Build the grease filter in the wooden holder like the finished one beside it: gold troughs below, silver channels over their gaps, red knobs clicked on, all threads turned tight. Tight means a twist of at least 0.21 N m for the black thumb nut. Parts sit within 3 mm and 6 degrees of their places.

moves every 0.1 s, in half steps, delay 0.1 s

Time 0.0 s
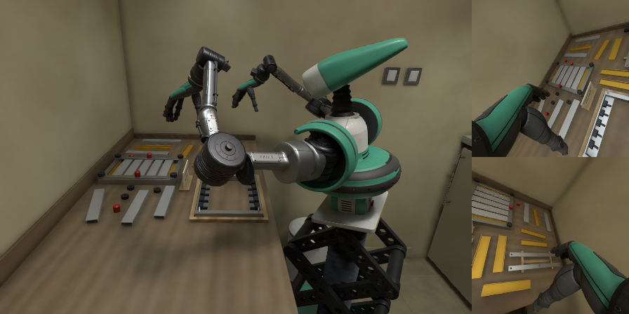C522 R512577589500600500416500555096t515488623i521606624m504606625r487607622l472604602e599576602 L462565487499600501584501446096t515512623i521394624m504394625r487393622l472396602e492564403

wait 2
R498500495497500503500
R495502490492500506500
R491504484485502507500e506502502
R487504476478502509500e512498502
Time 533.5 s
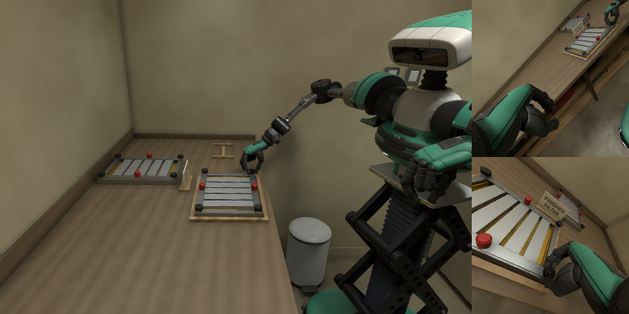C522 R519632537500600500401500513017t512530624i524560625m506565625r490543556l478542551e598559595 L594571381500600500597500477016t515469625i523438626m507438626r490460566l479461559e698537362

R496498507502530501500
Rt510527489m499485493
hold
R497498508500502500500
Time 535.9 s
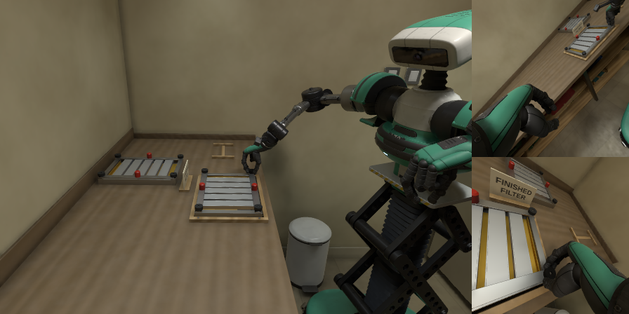C522 R518632537499600500429500570017t512529624i524557624m506565625r490543556l478542551e587568587 L594571381500600500597500477016t515469625i523439626m507438626r490460566l479461559e698537362

hold
hold
Rt512523492i498496498m499489495
Rt504508498i499499499m500496498
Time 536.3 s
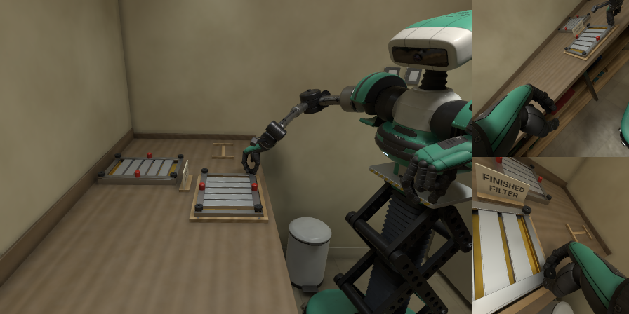C522 R518632537500600500431500573017t512529624i523557624m506565625r490543556l478542551e586568586 L594571381500600500597500477016t515469625i523439626m507438626r490460566l479461559e698537362

Rt500499500i500501500m500501500
Rt497498500
Rt496498500i501503501m500503501
Rt496499499i501503500m500503500
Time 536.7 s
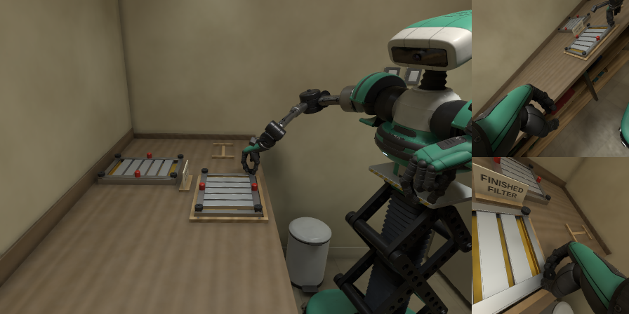C522 R518632537500600501432499573021t515525625i523558624m506566625r490543556l478542551e586568586 L593571381500600500597500477016t515469625i523439626m507438626r490460566l479461559e698537362

Rt496496499i500508500m500506500r500499501l500499501
Rt497493499i500513501m500508500r500498504
Rt499494499i500512501m500506500r500499504l501498505
Rt501497500i500508501m500502500r500499507l501499503
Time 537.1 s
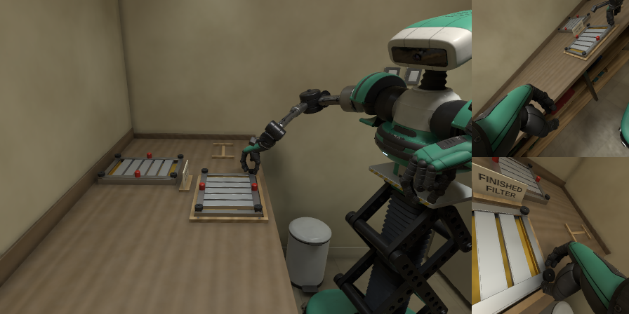C522 R518632538500600501432499574037t512519624i524570625m506574625r490541559l478541553e586568586 L593571381500600500597500477016t515469625i523439626m507438626r490460566l479461559e698537362

Rt502500500l501499506
Rt502502501r500499505
Ri500501500r500500502l501499504
R500496500r500500502l500500502
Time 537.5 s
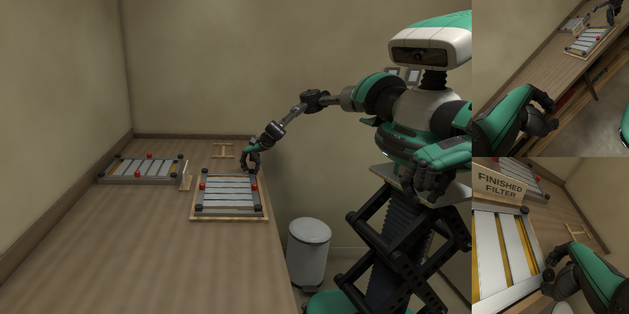C522 R518632538500600501432499574038t515520624i524573625m506573625r490540565l479539558e586568586 L593571381500600500597500477016t515469625i523439626m507438626r490460566l479461559e698537362

R500488500l500500501
R502474501
R504462499
R513448494
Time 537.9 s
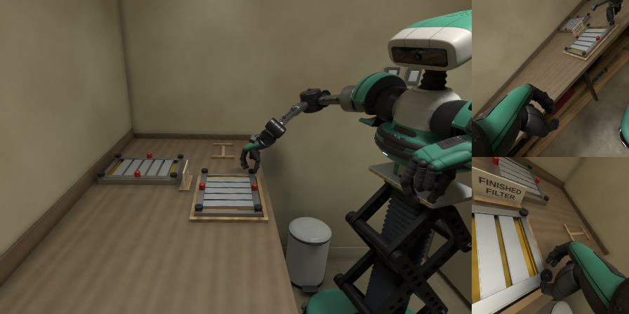C522 R518627538500600501432499574038t515520624i524573625m506573625r490541566l478539559e586567587 L593571381500600500597500477016t515469625i523438626m507438626r490460566l479461559e698537362

R523440489
R538436481
R552438478
R560436474
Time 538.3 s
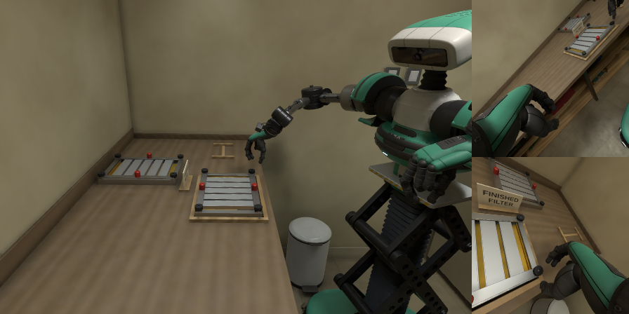C522 R525615534500600501432499574038t515520624i524573625m506573625r490541566l478539559e588564588 L593571381500600500597500477016t515469625i523438626m507438626r490460566l479461559e698537362

R562438473
R560444474
R552450478
R539462484e494486498
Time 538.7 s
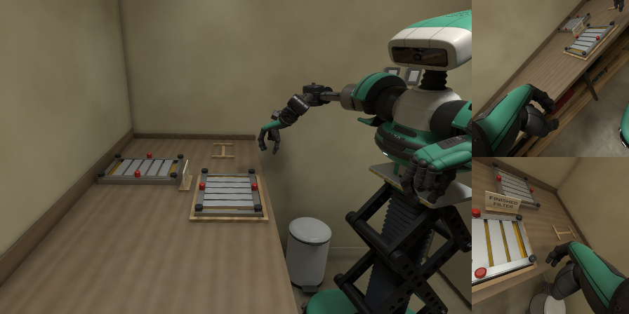C522 R537603529499600501432499574038t515520624i524573625m506573625r490541566l478539559e588561589 L594571381500600500597500477016t515469625i523439626m507438626r490460566l479461559e698537362

R525474488e492482497
R513488494
hold
hold
